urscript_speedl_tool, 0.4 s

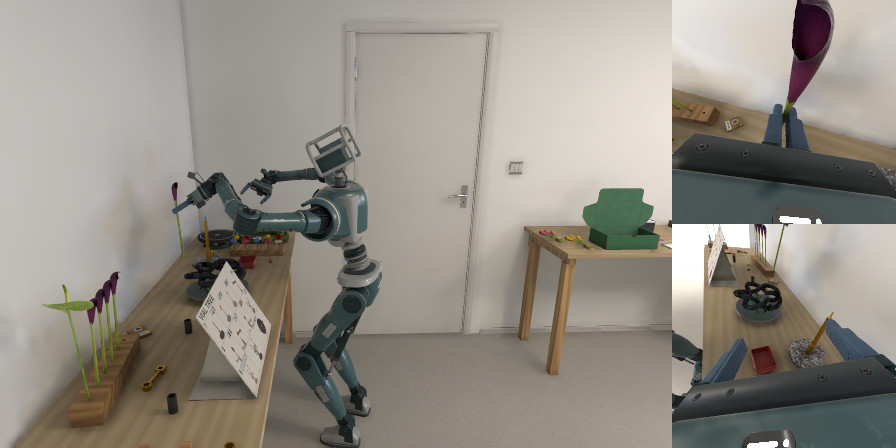R -438 507 2278, -39 34 -86, -89 -37 25, 110. L -642 441 1731, -82 51 -26, -20 17 96, 7. Base. Camera 837, 0 28 96, 100 0 0

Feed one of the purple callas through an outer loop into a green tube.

speedl(in_tool([0.000, 0.000, 0.000, 0.00, 0.00, 0.00]), a=5) # right
rq_move(0) # right
speedl(in_tool([-0.039, 0.231, -0.072, -0.28, -0.09, 0.28]), a=5) # left
rq_move(237) # left
set_base([0.000, 0.000, 0.000])
